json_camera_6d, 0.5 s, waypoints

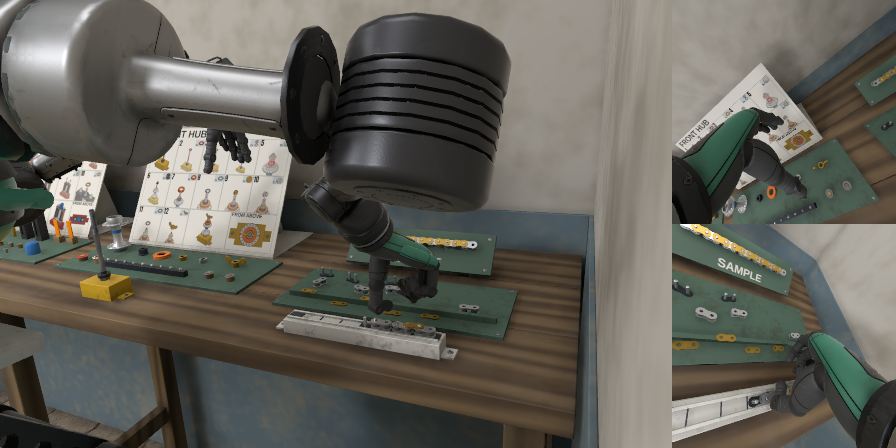R 94 123 741, 5 96 28, 86 -19 48, 18, tips 17 24 106, 17 70 108, 6 44 74, -10 40 66, -21 39 59. L -209 -120 995, 6 96 28, -43 27 -86, 96, tips 15 12 123, 21 -106 124, 4 -106 125, -13 -107 122, -28 -104 102. Base. Camera 370, -6 -96 -28
{"right": {"position": [0.094, 0.123, 0.741], "rotation": [-0.516, -0.214, 0.830, 0.855, -0.190, 0.482], "gripper": 0.018, "thumb": [0.017, 0.024, 0.106], "index": [0.017, 0.070, 0.108], "middle": [0.006, 0.044, 0.074], "ring": [-0.010, 0.040, 0.066], "little": [-0.021, 0.039, 0.059]}, "left": {"position": [-0.209, -0.120, 0.995], "rotation": [0.901, 0.068, -0.427, -0.429, 0.275, -0.861], "gripper": 0.096, "thumb": [0.015, 0.012, 0.123], "index": [0.021, -0.106, 0.124], "middle": [0.004, -0.106, 0.125], "ring": [-0.013, -0.107, 0.122], "little": [-0.028, -0.104, 0.102]}, "base": [0.000, 0.000, 0.000]}

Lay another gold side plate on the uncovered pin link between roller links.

{"right": {"position": [0.126, 0.118, 0.764], "rotation": [0.157, -0.280, 0.947, 0.986, -0.008, -0.166], "gripper": 0.018, "thumb": [0.017, 0.024, 0.106], "index": [0.016, 0.070, 0.108], "middle": [0.006, 0.044, 0.074], "ring": [-0.010, 0.040, 0.066], "little": [-0.021, 0.039, 0.059]}, "left": {"position": [-0.209, -0.120, 0.995], "rotation": [0.902, 0.067, -0.427, -0.429, 0.274, -0.861], "gripper": 0.096, "thumb": [0.015, 0.012, 0.123], "index": [0.021, -0.106, 0.124], "middle": [0.004, -0.106, 0.125], "ring": [-0.013, -0.107, 0.122], "little": [-0.028, -0.104, 0.102]}, "base": [0.000, 0.000, 0.000]}
